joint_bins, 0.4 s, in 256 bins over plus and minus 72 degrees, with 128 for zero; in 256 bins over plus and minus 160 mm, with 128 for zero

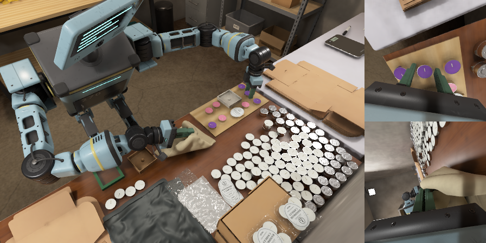R joints 116 15 -84 95 -120 19 -71, 569 176 106, 29 92 -25, -8 -24 -97, 3. L joints 130 78 -89 77 90 -94 57, 500 605 25, -1 0 -100, 85 -53 -1, 46. Torso joints 224. Base. Camera 988 -159 789, -53 38 -76, 60 80 -2

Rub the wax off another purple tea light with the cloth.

128 128 128 128 128 128 128 9 128 128 128 128 128 128 128 96 128 128 128 128
